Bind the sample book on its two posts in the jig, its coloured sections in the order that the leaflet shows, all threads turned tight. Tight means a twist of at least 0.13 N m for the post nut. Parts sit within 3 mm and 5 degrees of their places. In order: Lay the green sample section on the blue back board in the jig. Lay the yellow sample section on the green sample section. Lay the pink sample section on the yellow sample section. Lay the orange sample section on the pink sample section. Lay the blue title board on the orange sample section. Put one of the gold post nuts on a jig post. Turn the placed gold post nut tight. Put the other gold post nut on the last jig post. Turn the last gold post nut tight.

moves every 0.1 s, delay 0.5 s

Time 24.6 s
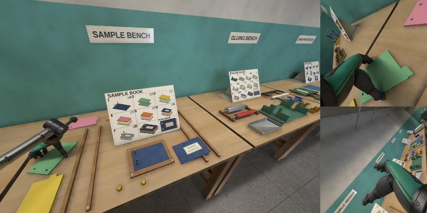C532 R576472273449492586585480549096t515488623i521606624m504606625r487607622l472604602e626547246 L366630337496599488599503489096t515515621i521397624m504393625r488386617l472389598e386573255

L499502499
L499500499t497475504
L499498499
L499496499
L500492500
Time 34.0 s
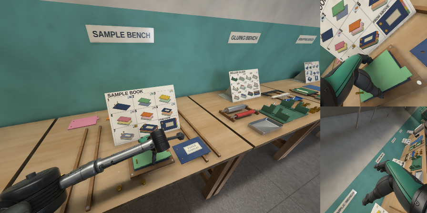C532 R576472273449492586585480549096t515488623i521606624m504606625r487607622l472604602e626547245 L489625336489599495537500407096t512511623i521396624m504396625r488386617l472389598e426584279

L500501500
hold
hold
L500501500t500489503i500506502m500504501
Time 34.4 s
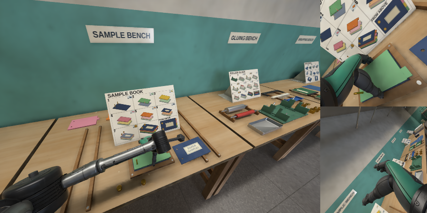C532 R576472273449492586585480549096t515488623i521606624m504606625r487607622l472604602e626547246 L489626336487599495537500407096t512511623i521396624m504395625r488386617l472389598e427583280

L500501500499500500500t500499500i500500501m500500501
Lt500501499i500499500m500499500r500499499l500499499
Lt500501499i500499500m500498500r500498499l500498498
Lt500502499i500498500m500498500r500497498l500497498
L500500500t500502499i500497500m500497500r500496498l500497497
L500493500t501509496i500491496m500490496r500492494l500494494
L499484500t502507496i500491495m501490495r500494496l500496497
L497473500501500500500t503505497m501494496r500498498l500497497
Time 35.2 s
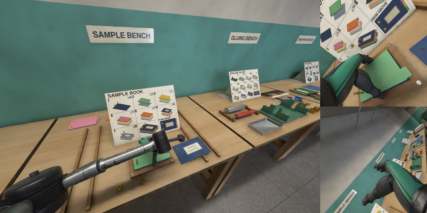C532 R576472273449492586585480549096t515488623i521606624m504606625r487607622l472604602e626547246 L490626337486599495537500407096t512513622i521395624m504394625r488386617l472389597e427583280

L494466498502498501500t502500500i500494497m500500499r500502502l499500500
L483465496506494501500i500496498m500502501r500504503l500503503
L472469493511490502500i500497498r500504503l500504503
L465479492513488502500r500505503l500504504e473492495
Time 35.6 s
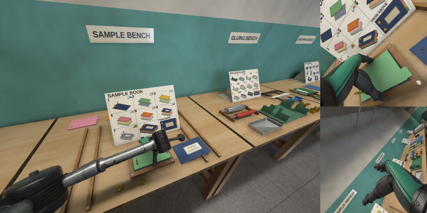C532 R576472273449492586585480549096t515488623i521606624m504606625r487607622l472604602e626547245 L490625336486599494537500407096t512518620i521391623m503388623r487379613l472386595e427583280

L464487492514487501500r500505503e468478499
L463492492514487501500i500497498e465465502
L463494491514487500500e468458502
L463495491513487499500e471461499
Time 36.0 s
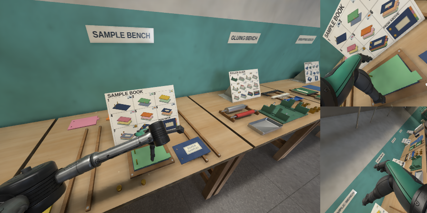C532 R576472273449492586585480549096t515488623i521606624m504606625r487607622l472604602e626547245 L485611336486599500542506409096t515520619i521386621m504386621r487380614l472385594e425580281

L463495491514487499500e475464496
L463495491514487499500e478467494
L463495491514488498500e480468492
L463496492514488497500e481473490
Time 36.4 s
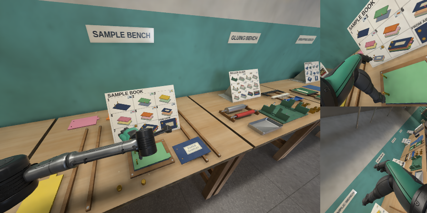C532 R576472273449492586585480549096t515488623i521606624m504606625r487607622l472604602e626547245 L470606333483597518557524422096t515520619i521388622m504386621r487386617l472388597e412572280

L463495492514488496500e484475489
L462496490512487495500e482482485
L461496487511486494500e478490479
L460498483506486492500e476496472
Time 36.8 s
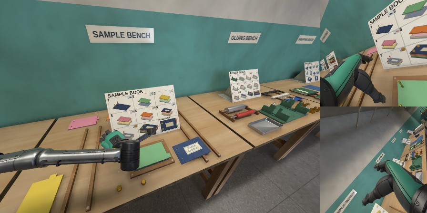C532 R576472273449492586585480549096t515488623i521606624m504606625r487607622l472604602e626547245 L454604330481592534570537440096t515520619i521388622m504386621r487386617l472388597e401557279

L461499481502486491500e475498468
L465502479496486490500e477500467
L470503479492486489500e481499469
L473503479490487490500e485497472
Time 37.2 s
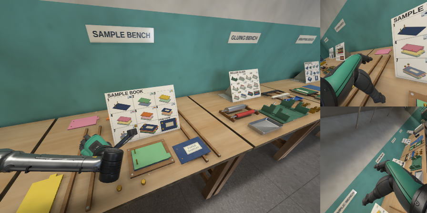C532 R576472273449492586585480549096t515488623i521606624m504606625r487607622l472604602e626547245 L438601327480585548582542461096t515520619i521388622m504386621r487386617l472388597e393546274

L475504479490487491500e487497474
L475504480489487491500e489497475
L475504480488487491500
L474504479488487492500
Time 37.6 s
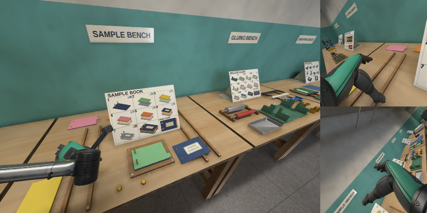C532 R576472273449492586585480549096t515488623i521606624m504606625r487607622l472604602e626547245 L423602319482588544593530479096t515520619i521388622m504386621r487386617l472388597e382545261

L475504479488487493500
L475504480488487494500
L475505480488487494500
L474506480488486494500
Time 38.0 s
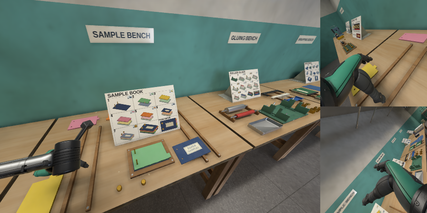C532 R576472273449492586585480549096t515488623i521606624m504606625r487607622l472604602e626547245 L412604310488595528599515494096t515520619i521388622m504386621r487386617l472388597e376544250

L475508480487487495500
L477512482488488497500
L481518485490490498500
L488521490494494499500
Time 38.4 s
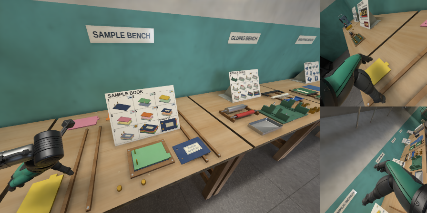C532 R576472273449492586585480549096t515488623i521606624m504606625r487607622l472604602e626547246 L402606301494599509599505511096t515520619i521388622m504386621r487386617l472388597e373544240

L494521495497497499500
L498517498
L500511500
L501506500
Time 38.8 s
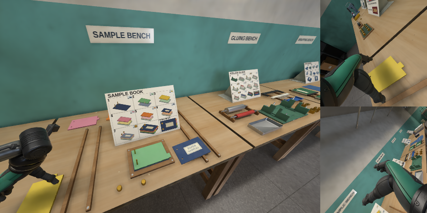C532 R576472273449492586585480549096t515488623i521606624m504606625r487607622l472604602e626547246 L392610292500600491596502529096t515520619i521388622m504386621r487386617l472388597e372544235

L500503500
hold
hold
hold
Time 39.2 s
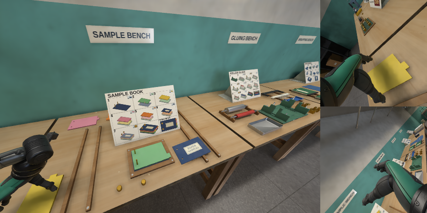C532 R576472273449492586585480549096t515488623i521606624m504606625r487607622l472604602e626547246 L389618290502599487594503533096t515520619i521388622m504386621r487386617l472388597e372545235

L500501500
L500503500
L499505500
L499506501
L499506501
L499505500500500501500
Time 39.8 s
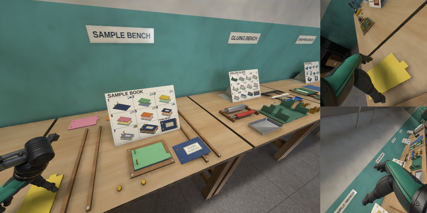C532 R576472273449492586585480549096t515488623i521606624m504606625r487607622l472604602e626547246 L389620290502599487594503533096t515520619i521388622m504386621r487386617l472388597e372546235

L499505500
L499505500
L499506500
L499506500
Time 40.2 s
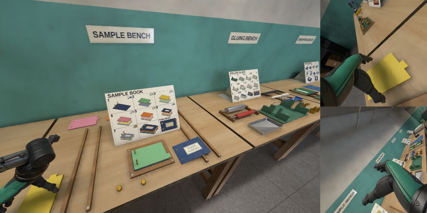C532 R576472273449492586585480549096t515488623i521606624m504606625r487607622l472604602e626547246 L389622290502599487594503533096t515520619i521388622m504386621r487386617l472388597e372546236

L499506500
L499505500
L500505500
L500505500500501500500
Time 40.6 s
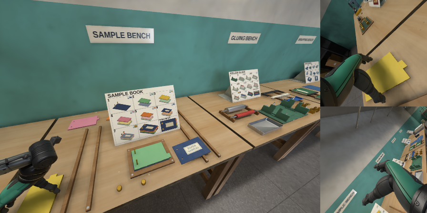C532 R576472273449492586585480549096t515488623i521606624m504606625r487607622l472604602e626547246 L389624290501599487594503533096t515520619i521388622m504386621r487386617l472388597e372547237

L500506500
L500506500
L500506500
L500505500
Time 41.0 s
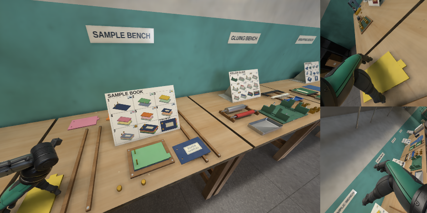C532 R576472273449492586585480549096t515488623i521606624m504606625r487607622l472604602e626547246 L388627290501599487594503533096t515520619i521388622m504386621r487386617l472388597e373547237

L500505500
L500505500e501498505
L500499500t501499500i501496497e500500500
Li501495496
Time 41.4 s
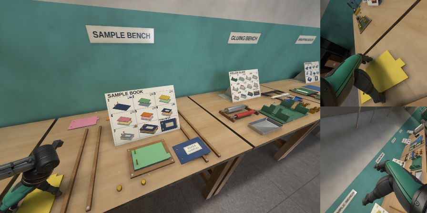C532 R576472273449492586585480549096t515488623i521606624m504606625r487607622l472604602e626547246 L388629290501599487595503532096t515520619i521388622m504386621r487386617l472388597e373548238

Li501495496
Li500496497
Li500497498
hold
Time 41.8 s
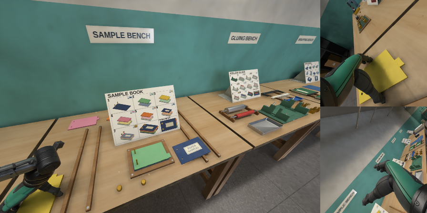C532 R576472273449492586585480549096t515488623i521606624m504606625r487607622l472604602e626547246 L388631290501599487595503532096t514520619i521388622m504386621r487386617l472388597e373548239

L500500500t500504499i500508503m500509503
Lt501501501i501504502m500513502
Lt500503499i501508503m499513502
Lt501496503i501495498m500499502
Lt501487505m500498501
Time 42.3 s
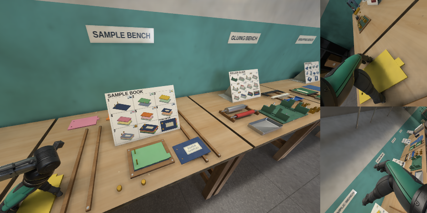C532 R576472273449492586585480549096t515488623i521606624m504606625r487607622l472604602e626547246 L388630290501599487595503532096t515519619i521387621m504386621r487386617l472388597e373548238

Lt502488504m501496501
Lt503477506i500505502m500504501
Lt503474506i500512504m500513501
Lt502478505i501513504
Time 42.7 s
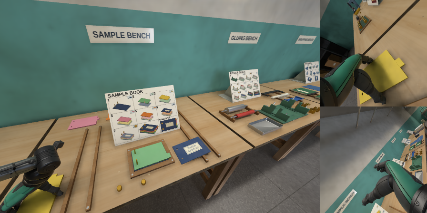C532 R576472273449492586585480549096t515488623i521606624m504606625r487607622l472604602e626547246 L388630290501599487595504532096t515522619i521393624m504396623r487386617l472388597e373548238

Lt502482504i504513504m500512501
Lt502481504i505513503
Li505513503
hold
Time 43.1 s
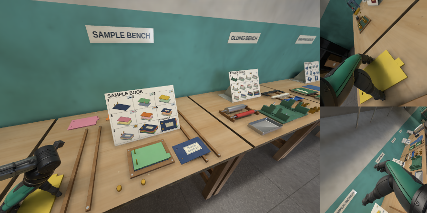C532 R576472273449492586585480549096t515488623i521606624m504606625r487607622l472604602e626547246 L388630291501599487595503532096t515514622i522389622m504394625r487386617l472388597e373548238

Lt501479505
L500502500
L500500500
L500498500
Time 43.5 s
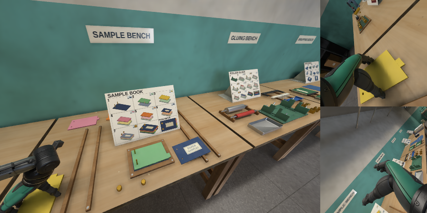C532 R576472273449492586585480549096t515488623i521606624m504606625r487607622l472604602e626547246 L388629290501599487595503532096t516512623i525397625m504397625r487386617l472388597e372548238

L500496500
L500493500500500501500
L500489500
L500484500
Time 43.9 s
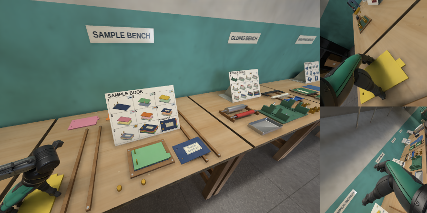C532 R576472273449492586585480549096t515488623i521606624m504606625r487607622l472604602e626547246 L388629290501599487595503532096t516513623i527397625m504398625r487386617l472388597e373548238

L500481499t501489502
L500479500
L500481500t500498500
L500488500
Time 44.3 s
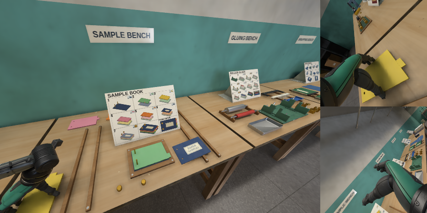C532 R576472273449492586585480549096t515488623i521606624m504606625r487607622l472604602e626547245 L388627290501599487595503532092t517508624i528400626m504402625r487386617l472388597e373548237

hold
hold
Lt499509499i496495499m500492500r500512504l500507505
L500501500t497523495i495486496m500486499r500507504l500506504
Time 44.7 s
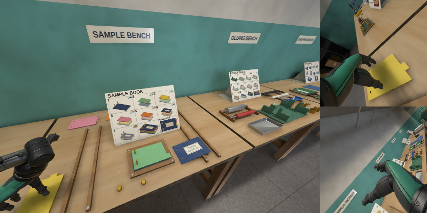C532 R576472273449492586585480549096t515488623i521606624m504606625r487607622l472604602e626547245 L388619290501599487595503532067t518490628i528408628m504407626r487386617l472388597e372546235

L500503500t498527492i495481493m500482496r500499500l500501500
L500504500500501500500t498522492i496484493m500486495r500492497l500496497
L500505500i498491496
L500505500t500504498
L500505501500500499500
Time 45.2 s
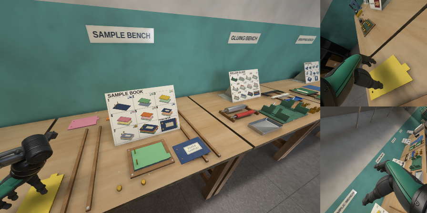C532 R576472273449492586585480549096t515488623i521606624m504606625r487607622l472604602e626547245 L388617290501599487595504532070t518491628i527407627m504406626r487388618l471390598e372546234

L500504501500501499500
L500504500
L500504500
L500504500
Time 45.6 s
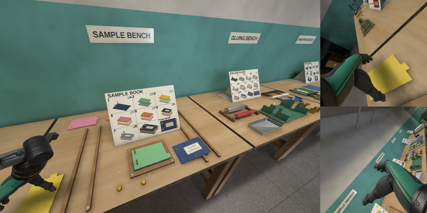C532 R576472273449492586585480549096t515488623i521606624m504606625r487607622l472604602e626547246 L388619290501599487595504532096t515519620i521388620m504387621r487387618l471390598e372546235

L500503500
L500502500501501500500
L500501500
hold
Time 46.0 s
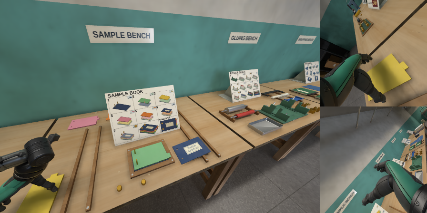C532 R576472273449492586585480549096t515488623i521606624m504606625r487607622l472604602e626547245 L388621290501599487595503531096t515519619i521387620m504386621r487386617l471389598e372546235

hold
hold
hold
hold
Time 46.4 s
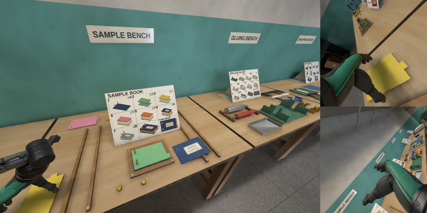C532 R576472273449492586585480549096t515488623i521606624m504606625r487607622l472604602e626547245 L388622291501599488595502530096t515519619i521387620m504386621r487386617l471389598e372547235

L499501500
L499504501
L500506501499500500500
L500506500
L500506500
L500506500
L500506500
